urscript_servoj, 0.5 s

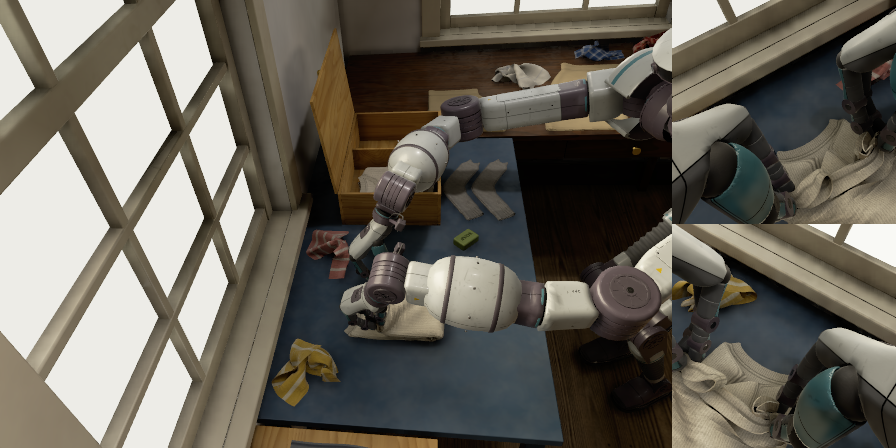R joints 112 28 -74 79 61 -79 69, 913 -54 70, -19 26 -95, 94 -24 -25, 0, tips 22 45 154, 29 65 155, 6 63 155. L joints 116 21 -75 53 86 -72 4, 966 74 76, -31 -6 -95, -84 49 24, 0, tips 19 -44 154, 25 -64 155, 5 -62 153. Torso joints 311. Base. Camera 1153 883 1156, -12 -73 -67, -96 26 -11
servoj([1.9565, 0.4959, -1.2850, 1.3842, 1.0687, -1.3728, 1.1997]) # right
rq_move(255) # right
set_thumb([0.022, 0.045, 0.154]) # right
set_index([0.029, 0.065, 0.155]) # right
set_middle([0.006, 0.063, 0.155]) # right
servoj([2.0324, 0.3720, -1.3068, 0.9274, 1.5082, -1.2511, 0.0707]) # left
rq_move(255) # left
set_thumb([0.019, -0.044, 0.154]) # left
set_index([0.025, -0.064, 0.155]) # left
set_middle([0.005, -0.062, 0.153]) # left
set_torso([0.311])
set_base([0.000, 0.000, 0.0000])

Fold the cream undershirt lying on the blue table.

servoj([1.9386, 0.4948, -1.2926, 1.3741, 1.0305, -1.3384, 1.1970]) # right
set_thumb([0.025, 0.074, 0.142]) # right
set_index([0.029, 0.048, 0.148]) # right
set_middle([0.006, 0.054, 0.150]) # right
servoj([2.0105, 0.3618, -1.2983, 0.9067, 1.4971, -1.2085, 0.0465]) # left
set_thumb([0.025, -0.073, 0.143]) # left
set_index([0.029, -0.043, 0.147]) # left
set_middle([0.006, -0.057, 0.150]) # left
